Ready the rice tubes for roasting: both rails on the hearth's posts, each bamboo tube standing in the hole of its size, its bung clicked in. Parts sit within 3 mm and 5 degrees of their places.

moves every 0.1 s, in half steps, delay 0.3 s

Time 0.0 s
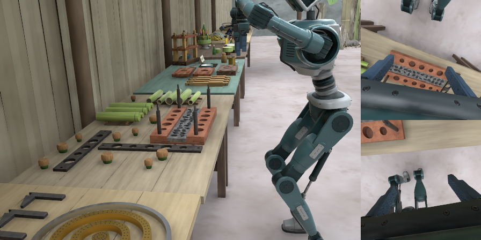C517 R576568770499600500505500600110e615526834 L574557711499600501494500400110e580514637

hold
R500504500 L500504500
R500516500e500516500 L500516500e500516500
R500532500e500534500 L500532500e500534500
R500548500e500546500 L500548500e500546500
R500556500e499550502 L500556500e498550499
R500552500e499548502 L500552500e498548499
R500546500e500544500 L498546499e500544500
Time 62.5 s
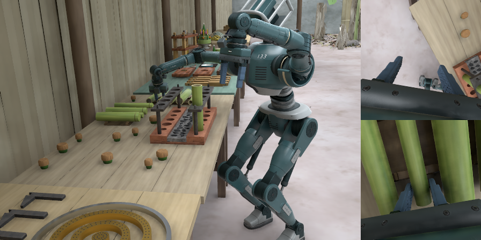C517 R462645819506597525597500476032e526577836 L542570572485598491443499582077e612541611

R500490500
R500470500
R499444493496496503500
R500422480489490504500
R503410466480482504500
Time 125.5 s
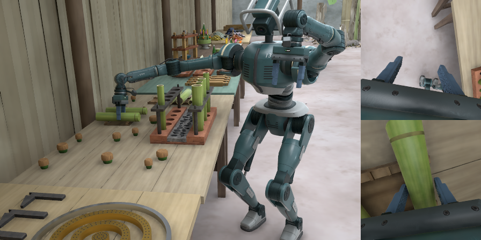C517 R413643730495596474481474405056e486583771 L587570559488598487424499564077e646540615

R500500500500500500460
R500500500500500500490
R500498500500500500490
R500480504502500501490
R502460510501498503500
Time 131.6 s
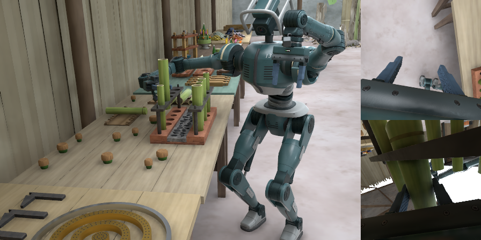C517 R480592686555500417583502555047e493584793 L587570559488598487423499564077e645540615

hold
hold
hold
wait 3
R500494500
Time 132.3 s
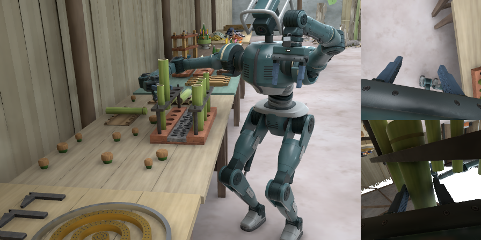C517 R480593686555501417583502555055e493584793 L587570559488598487424499564077e645540615

R500466500
R500434500e501480507
R502414501e501476507
R502414501498500499500e500478504
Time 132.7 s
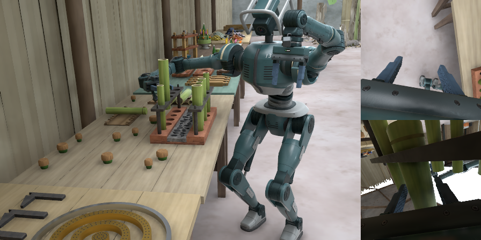C517 R480593686555501417583501555060e493584793 L587570559488598487423499564077e645540615

R500414500
R500420500
R502448501
hold
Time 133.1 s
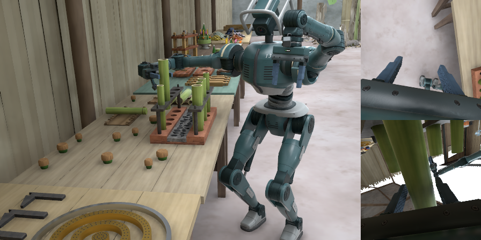C517 R480576686555500416584502555060e493580794 L587570559488598487424499564077e645540615

hold
hold
R500500500500500500460
R500500500500500500460
R500500500500500500460
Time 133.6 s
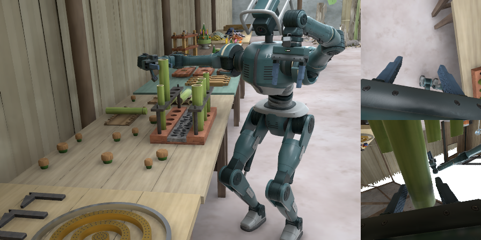C517 R480567687555500417583502555060e492578793 L587570559488598487424499564077e645540615

R500500500500500500490
R500504500500500500490
R498520499502500501490
R496544498
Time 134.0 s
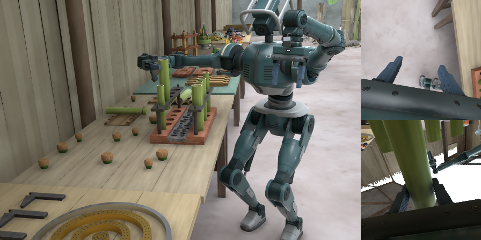C517 R480567687555500416583502555047e492578794 L587570559488598487424499564077e645540615

R495568497504500502500
R496578498
R496582498
R496582498
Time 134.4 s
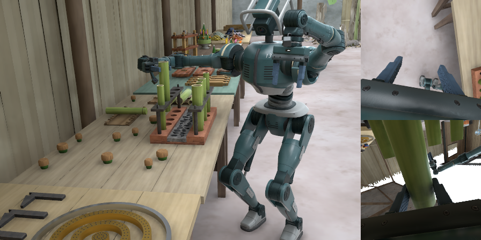C517 R480571686555500417583502555047e493578794 L587570559488598487423499564077e645540615

R496576498
R498568499
R497564501
R496560500
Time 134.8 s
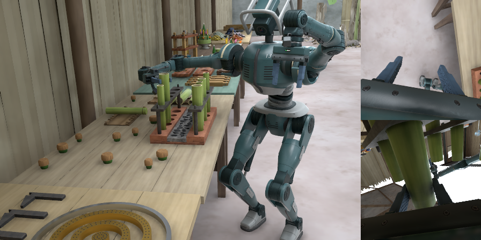C517 R480585686555501417583501555047e493581793 L587570559488598487424499564077e645540615

R496534498
R499516497
hold
hold
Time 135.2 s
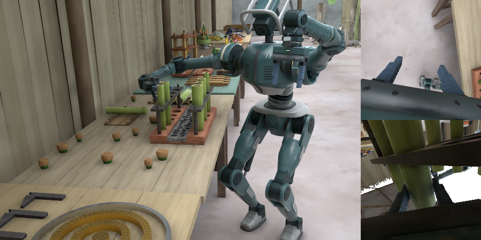C517 R479594686555499417583501555047e493584793 L587570559488598487423499564077e645540615

hold
R498508499503502504519
R498502499
hold
hold
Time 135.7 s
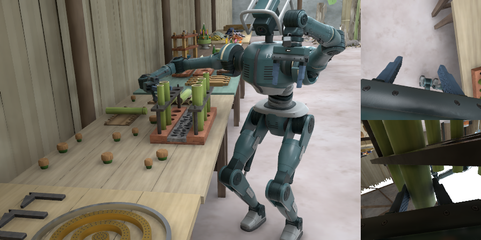C517 R479594686555500417583501555047e493584793 L587570559488598487423499564077e645540615

hold
hold
R491492515500500500494
R478486532502500501500
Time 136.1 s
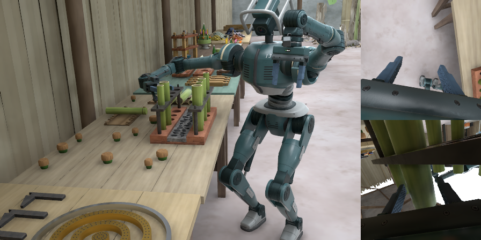C517 R479594686554501416584502554066e493584793 L587570559488598487423499564077e645540615

R467484546505508504500
R461486550508516506500
R457490548514524507500
R456498541518528509500
